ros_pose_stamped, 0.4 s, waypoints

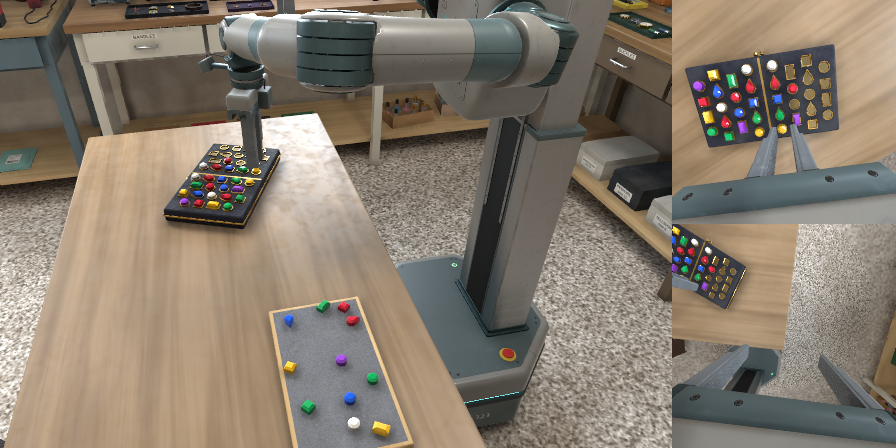R 460 -250 258, 0 0 -100, 0 -100 0, 128. L 581 71 66, 0 0 -100, -38 -93 0, 24. Base. Camera 616 1064 629, -17 -78 -60, -98 21 0
right_pose: {position: {x: 0.4596, y: -0.2503, z: 0.2583}, orientation: {x: -1.000, y: 0.000, z: 0.001, w: 0.001}}
right_gripper: {position: 0.1280}
left_pose: {position: {x: 0.5807, y: 0.0706, z: 0.0657}, orientation: {x: 0.981, y: -0.192, z: 0.002, w: 0.000}}
left_gripper: {position: 0.0237}
base: {forward: 0.0000, left: 0.0000, turn_left: 0.000}

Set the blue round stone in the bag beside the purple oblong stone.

right_pose: {position: {x: 0.4595, y: -0.2489, z: 0.2584}, orientation: {x: -1.000, y: 0.000, z: 0.001, w: 0.001}}
left_pose: {position: {x: 0.5589, y: 0.2564, z: 0.0681}, orientation: {x: 0.981, y: -0.192, z: 0.001, w: 0.001}}
